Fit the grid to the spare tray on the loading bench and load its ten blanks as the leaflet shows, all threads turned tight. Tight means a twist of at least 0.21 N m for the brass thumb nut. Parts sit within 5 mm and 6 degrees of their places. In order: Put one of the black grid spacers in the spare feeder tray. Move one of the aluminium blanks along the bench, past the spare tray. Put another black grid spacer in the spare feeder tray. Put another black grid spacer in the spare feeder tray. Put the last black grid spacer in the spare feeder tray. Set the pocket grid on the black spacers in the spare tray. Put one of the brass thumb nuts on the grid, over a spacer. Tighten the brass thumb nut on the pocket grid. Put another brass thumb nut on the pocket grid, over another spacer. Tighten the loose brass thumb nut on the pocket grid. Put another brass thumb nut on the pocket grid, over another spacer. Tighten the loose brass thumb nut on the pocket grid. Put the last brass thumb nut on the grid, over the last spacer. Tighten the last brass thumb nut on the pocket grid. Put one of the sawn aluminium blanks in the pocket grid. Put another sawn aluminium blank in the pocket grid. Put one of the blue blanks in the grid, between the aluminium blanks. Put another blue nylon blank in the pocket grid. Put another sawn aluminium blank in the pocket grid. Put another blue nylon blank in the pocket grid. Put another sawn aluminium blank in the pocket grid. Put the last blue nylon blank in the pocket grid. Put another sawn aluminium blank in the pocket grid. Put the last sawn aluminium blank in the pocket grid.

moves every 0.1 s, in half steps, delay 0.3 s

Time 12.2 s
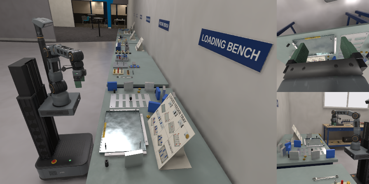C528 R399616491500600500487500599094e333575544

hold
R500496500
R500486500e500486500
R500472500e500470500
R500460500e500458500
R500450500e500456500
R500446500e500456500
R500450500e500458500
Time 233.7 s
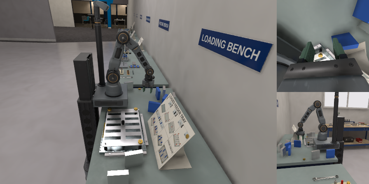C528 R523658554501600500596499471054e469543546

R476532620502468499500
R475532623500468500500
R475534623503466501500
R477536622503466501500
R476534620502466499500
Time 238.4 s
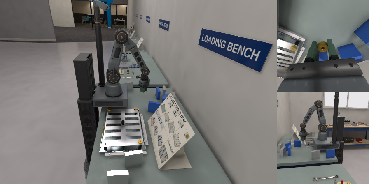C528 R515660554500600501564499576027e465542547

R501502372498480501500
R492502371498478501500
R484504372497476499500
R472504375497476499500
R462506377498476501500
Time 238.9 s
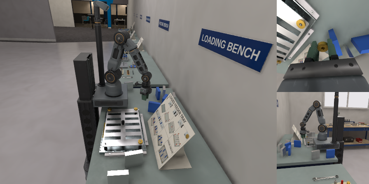C528 R516660520500600501549499587027e468543538

R452506379498476501500
R445508384498476501500
R434508389498476501500
R428508394498476501500
R422508396498476501500
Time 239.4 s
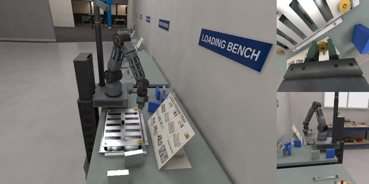C528 R507661488501600501529499596027e469545526

R420508397498476501500
R421510399498476501500
R421510399498476501500
R420510401498476501500
R419508399498476501500
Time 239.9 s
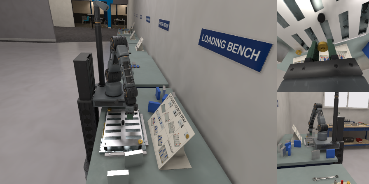C528 R487663461501600501508499600027e465548512

R419510399498476501500
R420510401498476501500
R423512404498476501500
R431516412498478501500
R451528440499486503500
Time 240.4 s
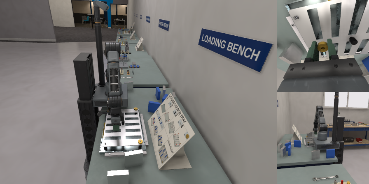C528 R463666433501600500484500599027e456558494

R474534470499492503500
R491524489
R498510496
hold
R500500500
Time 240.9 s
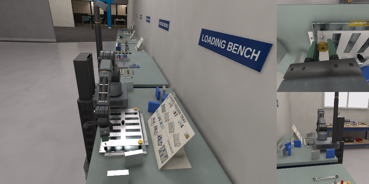C528 R453671419500600500472500596027e451567485

R500502500
R498514501
R498528501
R497532499
R500528500499500498500
R500514500
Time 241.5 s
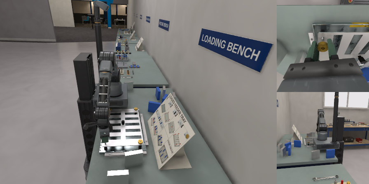C528 R453673419500600500472500596027e451568483

hold
hold
R501496502
R501482502
R502468499
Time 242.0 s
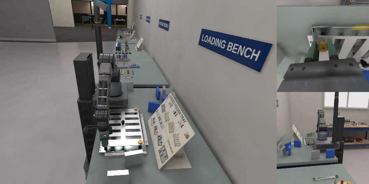C528 R452677419501600499472501596027e451571482

R500466500
R500480500
hold
hold
R500516500501500502500
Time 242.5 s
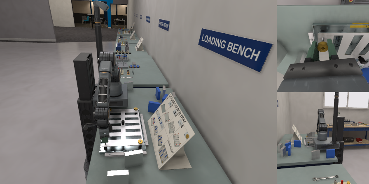C528 R452672419501600500472501596027e451568484

R497530499
R497534499
R498526501
R500514500
hold
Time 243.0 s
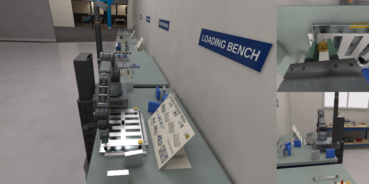C528 R452675419500600500472500596027e451569483

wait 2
R502506499
R503504501
hold
R501504502
hold
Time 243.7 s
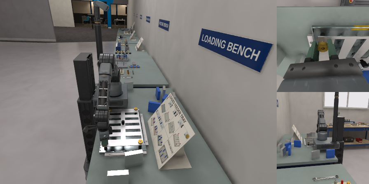C528 R452677419500600500472500596027e451571482

R499504503
R498504501
R497504499501500502500
hold
R499504498
R500504496
hold
R504504498
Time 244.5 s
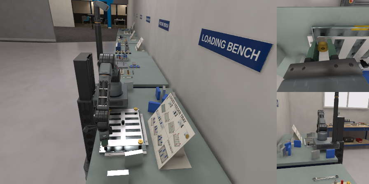C528 R452677419499600500472500596027e451571482

R505504502
R508504503
R505504507
R501504508
R496502506
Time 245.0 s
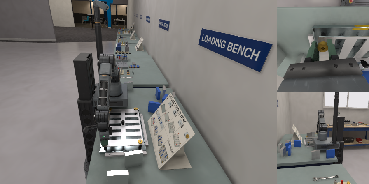C528 R452677418499600500472500596027e451571481

R493500505
R491500504
R488500503
R487500499
R488500496501502502500
